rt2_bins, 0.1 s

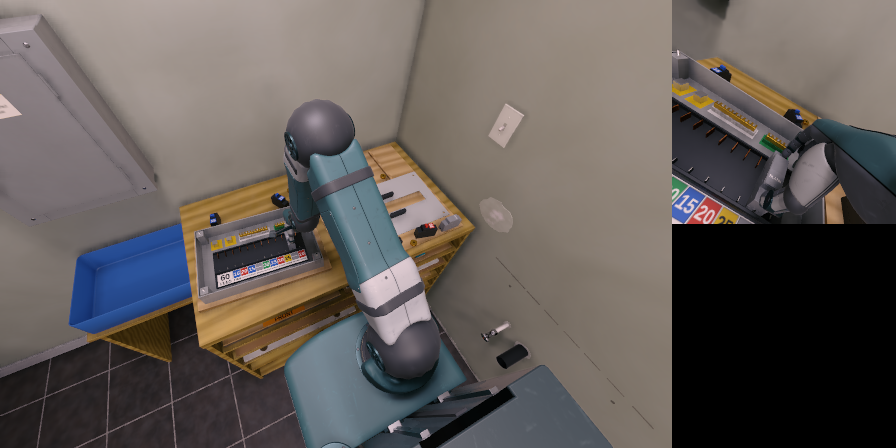R 557 73 90, 1 19 -98, 99 -15 -2, 36, tips 15 12 124, 15 83 125, 7 44 74. Base. Head -24 54. Camera 7 143 870, 54 -24 -81, -41 -91 0

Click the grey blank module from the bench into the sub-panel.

0 128 124 132 127 128 128 180 128 125 128 128 130 128 128 128 129 128 128 128 128 128
